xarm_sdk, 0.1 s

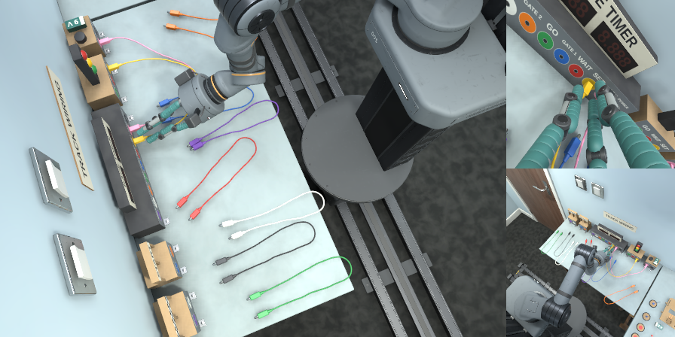R 676 -90 61, 88 -1 -47, 47 0 88, 21. Base. Camera 575 348 1078, -10 -25 -96, -93 37 0
arm.set_servo_cartesian([676.3, -90.1, 60.8, 118.2, 0.1, 89.4])
arm.set_gripper_position(140)
base.move(0.0, 0.0, 0.0)

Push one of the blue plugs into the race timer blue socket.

arm.set_servo_cartesian([638.5, -104.1, 85.8, 118.1, 0.1, 89.5])
